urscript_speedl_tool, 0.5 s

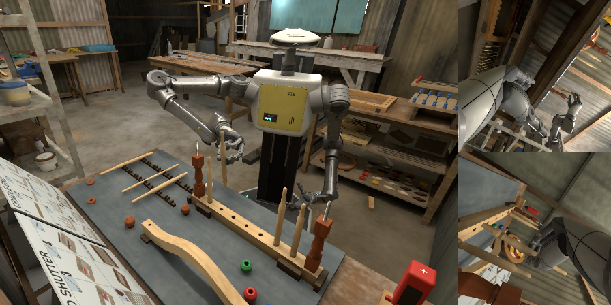R -7 423 708, -37 12 -92, 93 -3 -38, 13, tips 16 35 134, 26 64 136, 7 65 136, -11 46 61. L 335 760 951, -63 -77 -10, 50 -50 70, 104, tips 9 10 133, 25 -112 135, 6 -113 135, -11 -113 131. Base. Camera 1395, 1 49 87, 100 -2 0

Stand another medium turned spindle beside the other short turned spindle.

speedl(in_tool([0.048, 0.033, 0.095, 0.07, -0.21, -0.06]), a=5) # right
rq_move(254) # right
set_thumb([0.000, 0.000, 0.000]) # right
set_index([0.000, 0.000, 0.000]) # right
set_middle([0.000, 0.000, 0.000]) # right
set_ring([0.000, 0.000, 0.000]) # right
speedl(in_tool([0.000, 0.000, 0.000, 0.00, 0.00, 0.00]), a=5) # left
rq_move(0) # left
set_thumb([0.000, 0.000, 0.000]) # left
set_index([0.000, 0.000, 0.000]) # left
set_middle([0.000, 0.000, 0.000]) # left
set_ring([0.000, 0.000, 0.000]) # left
set_base([0.000, 0.000, 0.000])
